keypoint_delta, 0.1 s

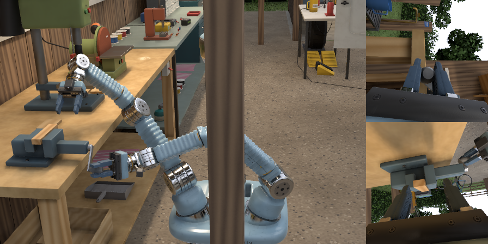R -478 604 1792, -12 62 -78, 99 0 -15, 62. L -341 744 1534, -78 -12 -61, 2 -99 17, 25. Camera 1636, -2 35 94, 100 4 0

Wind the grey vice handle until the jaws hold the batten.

R500500500 L500500500500463506499536493
